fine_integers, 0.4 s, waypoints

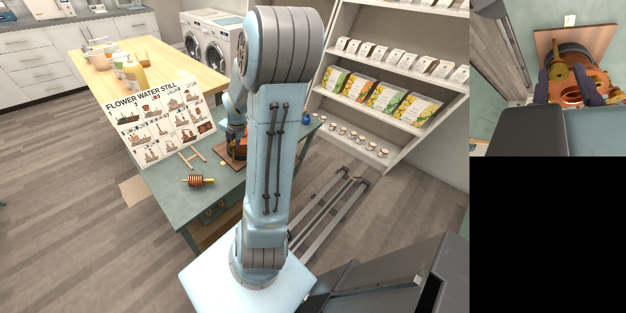R 383 -199 139, 0 0 -100, 99 14 0, 37. Base. Camera 0 134 643, 51 -43 -75, -65 -76 0
38287,-19866,13906,20512,23709,-9,3673,0,0,0

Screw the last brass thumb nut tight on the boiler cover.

38815,-20611,13928,12947,28645,-87,3672,0,0,0
